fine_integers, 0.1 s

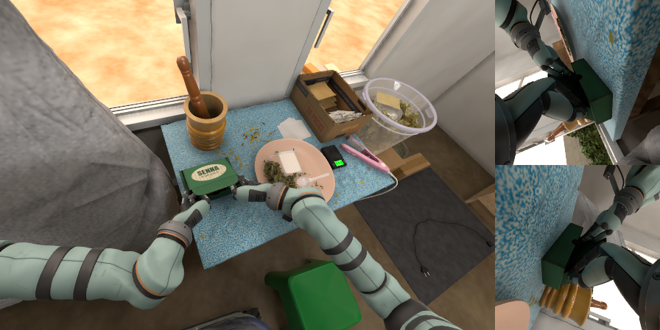R 567 -129 57, 88 14 -45, -10 99 11, 0, tips 14 33 104, 15 43 105, 6 38 53. L 548 -12 56, 88 15 -45, -21 97 -10, 0, tips 13 -32 105, 14 -45 105, 6 -38 53. Base. Head -17 30. Camera 342 -27 534, 46 -26 -85, -25 -96 15
56708,-12885,5717,-360,20430,1807,0,1356,3324,10384,1450,4302,10538,564,3803,5279,54801,-1210,5620,-2823,20230,329,0,1265,-3227,10475,1373,-4535,10546,559,-3794,5262,0,0,0,-3014,5194

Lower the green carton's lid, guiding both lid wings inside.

56710,-12857,5722,-357,20441,1805,0,1526,4404,9991,1610,3458,10188,565,3806,5270,54841,-1227,5633,-2825,20229,327,0,1365,-3027,10474,1373,-4835,10546,559,-3796,5252,13,5,1,-3007,5196
